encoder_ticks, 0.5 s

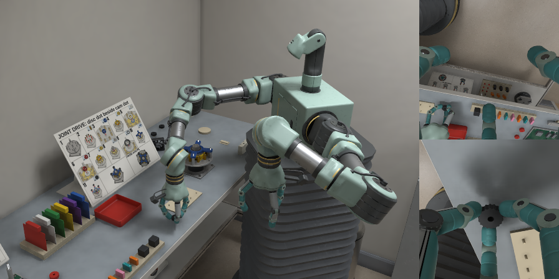R joints 93 -2 -112 73 -105 82 -41, 516 69 37, 1 1 -100, 1 -100 -1, 23, tips 0 -18 147, 18 11 146, -18 10 146. L joints 107 78 -78 124 -128 144 83, 328 393 268, 0 0 -100, 1 100 0, 92, tips 0 54 147, 47 -27 147, -46 -27 146. Torso joints 337. Base. Camera 731 1304 1004, -23 -85 -47, -97 25 1
3102,2028,776,2880,857,2982,1581,23,0,-18,147,18,11,146,-18,10,146,3263,2938,1161,3463,595,3691,2987,92,0,54,147,47,-27,147,-46,-27,146,337,0,0,2048

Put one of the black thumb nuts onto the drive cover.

3241,2108,813,3012,915,3060,1486,8,0,-12,144,12,7,144,-11,6,143,3263,2938,1161,3463,595,3691,2988,92,0,54,147,47,-27,147,-47,-27,146,337,0,0,2048
